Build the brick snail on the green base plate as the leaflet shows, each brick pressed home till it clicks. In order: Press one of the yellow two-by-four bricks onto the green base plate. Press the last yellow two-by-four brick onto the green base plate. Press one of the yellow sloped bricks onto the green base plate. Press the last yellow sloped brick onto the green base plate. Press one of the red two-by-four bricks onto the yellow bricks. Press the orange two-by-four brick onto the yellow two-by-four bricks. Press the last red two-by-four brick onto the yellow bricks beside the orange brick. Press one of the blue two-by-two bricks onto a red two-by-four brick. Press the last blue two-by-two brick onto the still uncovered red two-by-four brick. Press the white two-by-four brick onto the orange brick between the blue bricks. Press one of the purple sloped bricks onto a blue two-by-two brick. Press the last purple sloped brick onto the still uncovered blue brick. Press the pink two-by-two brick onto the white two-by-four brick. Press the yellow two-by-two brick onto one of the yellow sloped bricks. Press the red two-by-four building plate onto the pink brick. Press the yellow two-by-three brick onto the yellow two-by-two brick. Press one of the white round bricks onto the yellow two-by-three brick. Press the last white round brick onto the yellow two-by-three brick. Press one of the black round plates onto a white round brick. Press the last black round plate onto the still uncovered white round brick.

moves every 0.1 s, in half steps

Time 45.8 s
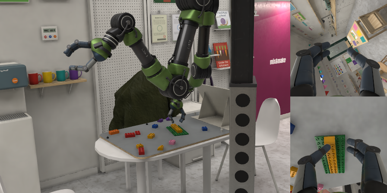C511 R550654797501600500596500527041t500470645i512529647m488528646e582559726 L433521551404529498527584453043t500530645i512471646m488471646e530556587

R504518500
R502518499
R502518499
R502520499t500498501
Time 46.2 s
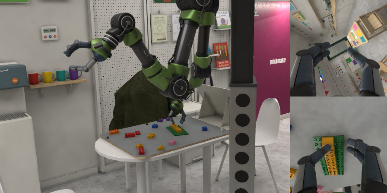C511 R551656797500600500596500527039t500472644i512529647m488528646e581559728 L433521551404529498527584453043t500530645i512471646m488471646e530556587

hold
R503508498t500497502
R504492500
R503484501t500496502
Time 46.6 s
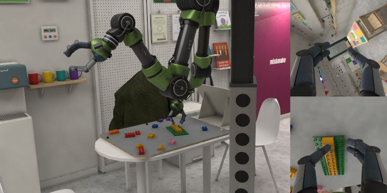C511 R551656797500600500596500527040t500471645i512529647m488528646e581559727 L433522551404529498527584453043t500530645i512471646m488471646e530556587

R502486499t500497502
hold
Rt500501500
Rt500502499
